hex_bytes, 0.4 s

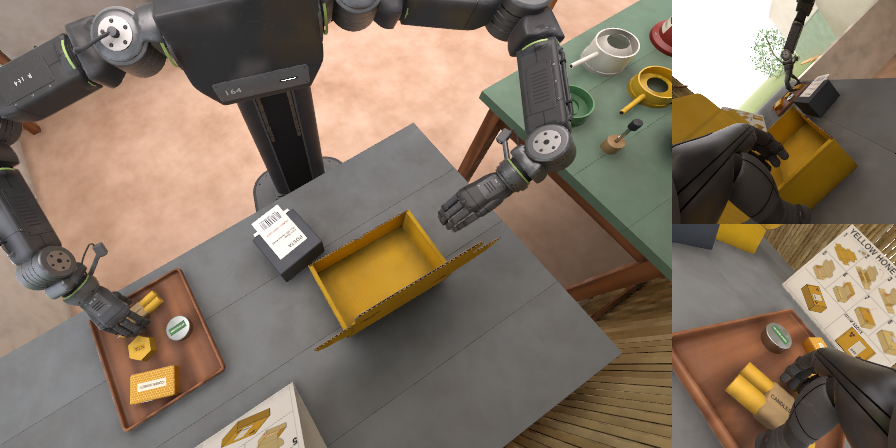R -499 773 111, 0 100 0, 72 0 -69, 58, tips 12 4 105, 18 75 106, 3 75 105, -11 75 102, -23 74 92. L 210 663 293, -23 97 -12, 86 26 43, 52, tips 12 -7 104, 18 -72 105, 3 -72 105, -11 -72 102, -23 -74 92. Base. Camera 800, -5 92 38, 100 6 0

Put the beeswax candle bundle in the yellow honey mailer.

7FF7FF8118008008005787FF82B8008017C48007FF7B78008007B18008097A881180080080080080080059A800800800800800800800800800800800800800800800800800800
